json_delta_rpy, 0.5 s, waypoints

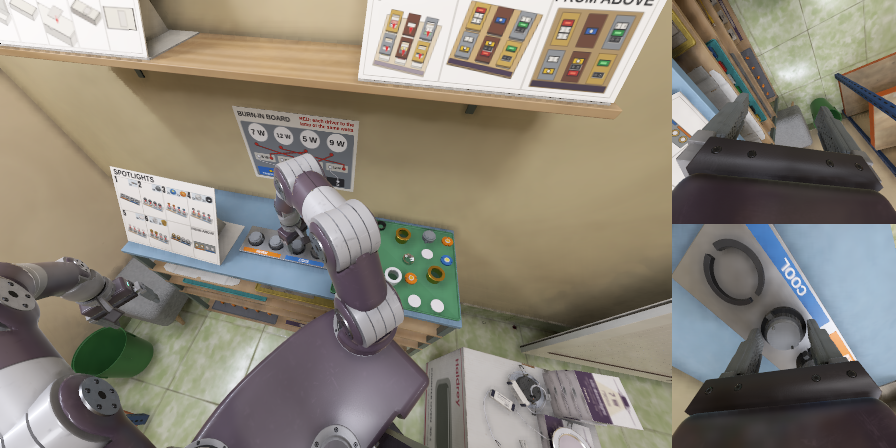R 460 -266 40, -1 0 -100, -12 99 0, 63. L 536 229 130, 0 0 -100, 0 100 0, 94. Base. Head -42 53. Camera -1 -50 812, 45 -41 -80, -67 -74 0

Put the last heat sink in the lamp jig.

{"right": {"position": {"x": -8.9, "y": -11.7, "z": 35.5}, "rotation": {"roll": 0.0, "pitch": -0.1, "yaw": -3.0}}, "left": {"position": {"x": -0.1, "y": 0.0, "z": 0.1}, "rotation": {"roll": 0.0, "pitch": -0.1, "yaw": 0.0}}, "base": {"forward": 0.1, "left": 0.0, "turn_left": 0.0}, "head": {"pan": 0.2, "tilt": 0.0}}
